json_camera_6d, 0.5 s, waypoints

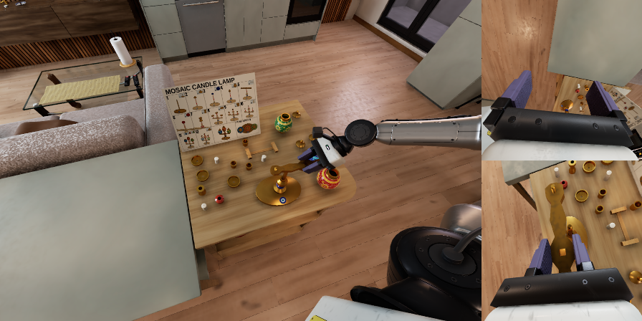R 214 11 598, -69 49 53, -18 -83 53, 36. L -405 234 214, 0 54 84, -35 -79 51, 94. Base. Camera 751, 0 -54 -84
{"right": {"position": [0.214, 0.011, 0.598], "rotation": [-0.698, -0.271, -0.663, -0.182, -0.829, 0.529], "gripper": 0.036}, "left": {"position": [-0.405, 0.234, 0.214], "rotation": [-0.937, 0.294, -0.188, -0.348, -0.790, 0.505], "gripper": 0.094}, "base": [0.000, 0.000, 0.000]}

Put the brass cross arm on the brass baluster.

{"right": {"position": [0.217, 0.016, 0.597], "rotation": [-0.697, -0.269, -0.664, -0.185, -0.828, 0.530], "gripper": 0.000}, "left": {"position": [-0.405, 0.233, 0.214], "rotation": [-0.937, 0.293, -0.188, -0.348, -0.790, 0.504], "gripper": 0.094}, "base": [0.000, 0.000, 0.000]}
